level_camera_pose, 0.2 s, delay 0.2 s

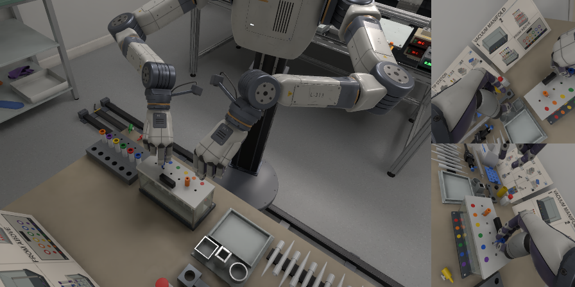R -90 624 557, -6 100 -4, 15 -3 -99, 5, tips 15 36 124, 24 53 125, 5 57 125, -10 43 56, -22 42 51. L 32 531 438, 0 100 0, 72 0 69, 13, tips 15 -27 124, 15 -67 126, 6 -43 74, -10 -40 66, -21 -39 59. Camera 1593, 6 71 70, 100 -9 0
R478656389494600496515497401005t500500500i500500500m500500500r500500500l500500500 L508633360500600500572500569013t500500500i500500500m500500500r500500500l500500500

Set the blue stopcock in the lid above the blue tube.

R478657389494600496515497401000t499509497i500499499m500494497l501499501 Ll500500499
